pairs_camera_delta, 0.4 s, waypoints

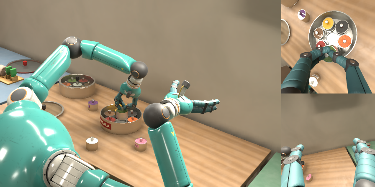R 174 2 1279, 56 -26 79, 78 48 -40, 126, tips 0 -75 146, 12 74 147, -12 74 147. L -76 57 1776, -30 65 70, 92 38 4, 0, tips 0 8 145, 12 -2 144, -12 -13 147. Base. Camera 935, 6 -90 -42

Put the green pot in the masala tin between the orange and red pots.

R: position x=+0 y=+0 z=+0 | L: position x=+0 y=+9 z=+4 thumb thumb_x=+0 thumb_y=-7 thumb_z=-4 index index_x=+0 index_y=+0 index_z=+0 middle middle_x=+0 middle_y=+11 middle_z=-4 | base forward=+0 left=+0 turn_left=+0.0
